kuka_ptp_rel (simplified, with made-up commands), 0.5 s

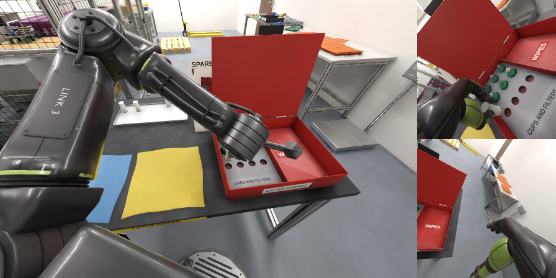R joints -12 132 42 78 119 -81 17, 454 -367 433, 0 0 -100, 100 0 0, 96, tips 15 -12 123, 21 106 124, 4 106 125, -13 107 122, -28 104 102. L joints 117 20 -108 127 68 -92 113, 407 61 122, 9 15 -98, -98 -14 -11, 14, tips 15 -31 124, 24 -58 125, 5 -63 125, -10 -43 56, -22 -42 51. Torso joints 364. Base. Head 20 46. Camera 98 25 484, 65 24 -72, 34 -94 0

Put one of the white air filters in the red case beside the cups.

R: PTP_REL {A1 0.05, A2 -0.04, A3 0.00, A4 -0.09, A5 0.01, A6 -0.08, A7 -0.10}
L: PTP_REL {A1 -4.44, A2 -1.67, A3 -3.92, A4 -0.71, A5 -6.01, A6 1.29, A7 3.01}
L: GRIP(0.0)
